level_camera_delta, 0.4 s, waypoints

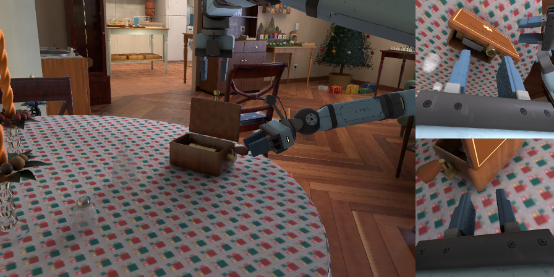R 135 336 921, -89 37 -26, -27 0 96, 32. L 22 151 947, 1 100 0, 99 -1 -14, 40. Camera 1142, 1 33 95, 100 -4 0

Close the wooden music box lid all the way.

R500500500 L522522546500537500500
